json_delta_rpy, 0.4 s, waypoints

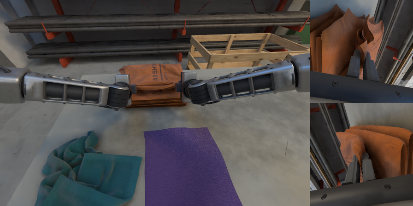R 614 -120 917, 88 7 -46, -46 -4 -89, 7. L 596 121 917, 88 7 -46, 46 4 89, 8. Base. Head 0 43. Camera 123 0 1256, 73 0 -68, 0 -100 0

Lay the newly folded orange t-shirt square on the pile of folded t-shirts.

{"right": {"position": {"x": -2.3, "y": 0.1, "z": -2.5}, "rotation": {"roll": 0.0, "pitch": 0.1, "yaw": 0.0}, "grip": 0.04}, "left": {"position": {"x": -2.5, "y": 0.5, "z": -2.9}, "rotation": {"roll": 0.0, "pitch": 0.1, "yaw": 0.1}, "grip": 0.04}, "head": {"pan": 0.6, "tilt": 0.9}}
